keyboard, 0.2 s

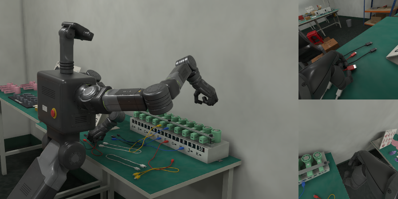R 258 453 1689, -4 96 29, 98 10 -19, 11, tips 17 29 107, 17 66 108, 6 43 74, -10 40 65, -21 39 60. L -295 771 2056, -12 92 38, 95 0 31, 4, tips 18 -33 106, 18 -60 108, 6 -45 63, -10 -41 57, -22 -42 51. Base. Camera 776, 0 25 97, 100 -1 0

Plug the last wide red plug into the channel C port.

L> r17 x4 thumb 0 3 1 index -1 -3 2 middle 0 0 1 ring 0 -1 0
